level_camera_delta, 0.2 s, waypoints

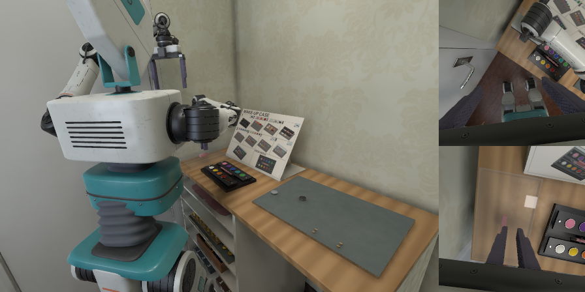R -112 392 1108, 0 100 -1, 57 -1 -82, 20. L -227 44 997, 0 100 0, 97 0 -25, 128. Base. Camera 480, -2 33 94, 100 7 0

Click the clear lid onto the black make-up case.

R491509515502503500500 L500500500500500500500 B500500500
